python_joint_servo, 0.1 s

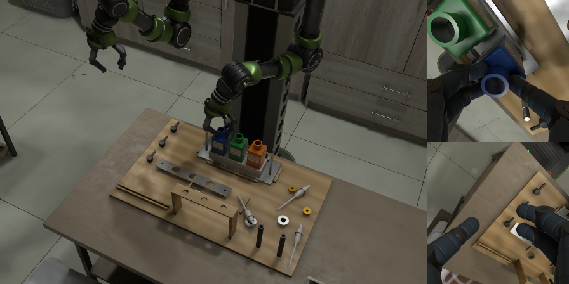R joints 11 13 126 -18 -110 -158, 476 -320 323, -10 10 -99, -71 69 14, 40, tips 0 -29 145, 12 28 147, -12 28 146. L joints -21 -6 116 13 -79 158, 423 68 153, -8 7 -99, 72 -69 -11, 20, tips 0 19 144, 12 -19 146, -12 -18 146. Torso joints 736. Base. Camera 1435 557 1298, -61 -31 -73, -46 89 1
right.servo_j([0.192, 0.223, 2.207, -0.313, -1.925, -2.750])
right.gripper.move(0.040)
right.move_thumb(0.000, -0.029, 0.145)
right.move_index(0.012, 0.028, 0.147)
right.move_middle(-0.012, 0.028, 0.146)
left.servo_j([-0.370, -0.109, 2.031, 0.223, -1.373, 2.763])
left.gripper.move(0.020)
left.move_thumb(0.000, 0.019, 0.144)
left.move_index(0.012, -0.019, 0.146)
left.move_middle(-0.012, -0.018, 0.146)
torso.move(0.736)
base.move(0.000, 0.000, 0.000)

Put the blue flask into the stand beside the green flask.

right.move_thumb(0.000, -0.028, 0.145)
right.move_middle(-0.012, 0.027, 0.146)
left.servo_j([-0.365, -0.100, 2.054, 0.227, -1.406, 2.763])
left.gripper.move(0.026)
left.move_thumb(0.000, 0.022, 0.144)
left.move_index(0.012, -0.023, 0.146)
left.move_middle(-0.012, -0.022, 0.146)
